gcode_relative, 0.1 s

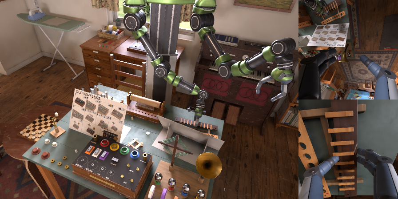R 362 246 26, -2 0 -100, -96 29 2, 41, tips 0 -30 145, 12 29 146, -12 27 147. L 659 436 535, 8 -31 -95, 66 73 -18, 58, tips 0 38 145, 12 -37 147, -12 -37 147. Base. Camera 1405 -210 1133, -77 6 -64, 5 100 3

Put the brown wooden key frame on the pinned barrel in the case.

T1 G91 G1 X0.0 Y0.0 Z0.0 A0.0 B0.0 C0.0 S24.3
T1 M100 (thumb) 0.0 2.2 -1.0
T1 M100 (index) 0.0 -2.0 -0.6
T1 M100 (middle) 0.0 -2.5 -1.1
T2 G91 G1 X0.0 Y0.0 Z0.0 A0.0 B0.0 C0.0 S58.3
